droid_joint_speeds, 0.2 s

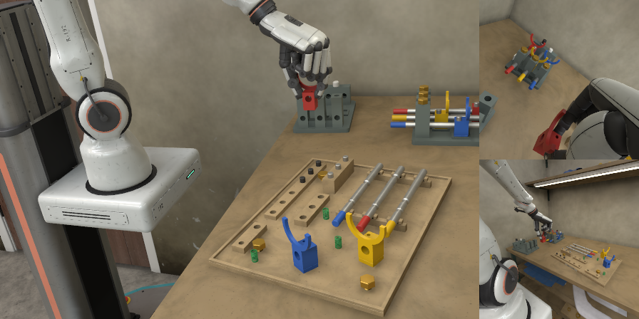R joints -34 -14 128 -48 46 46, 480 206 160, 1 -2 -100, 100 -4 1, 10, tips 21 45 176, 22 88 178, 9 64 89, -14 61 80, -31 59 73. Torso joints 429. Base. Camera 766 -903 541, -36 83 -42, 93 34 -13

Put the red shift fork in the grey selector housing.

[-0.58, 0.28, -0.25, -0.34, 0.29, 0.54, 1.00, 0.000, 0.000, 0.000, 0.000, 0.000, 0.000, 0.000, 0.000, 0.000, 0.000, 0.000, 0.000, 0.000, 0.000, 0.000, 0.000, 0.000, 0.000, 0.00]
